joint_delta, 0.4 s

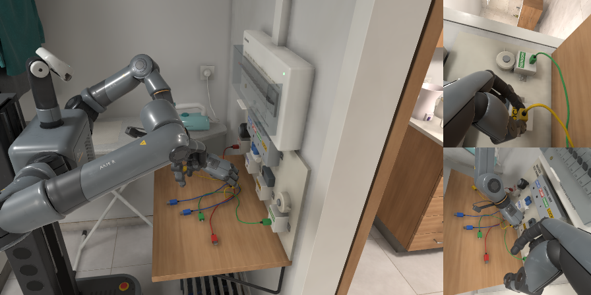R joints 107 110 -84 100 -50 79 140, 456 -301 334, 4 -7 -100, 58 81 -4, 18, tips 17 22 123, 26 70 125, 6 44 75, -13 40 67. L joints 124 34 -127 107 23 -45 91, 629 -83 139, 64 22 -74, -59 76 -28, 3, tips 14 -33 123, 25 -60 125, 6 -45 64, -14 -43 57. Torso joints 595. Base. Camera 420 -981 815, 15 85 -50, 99 -16 3

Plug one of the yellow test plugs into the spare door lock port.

R500500500500500500500501t499500500i500500500m500500499r500500500 L394550548394273664488497t507476491i498524489m500500500r500500500 B500500500
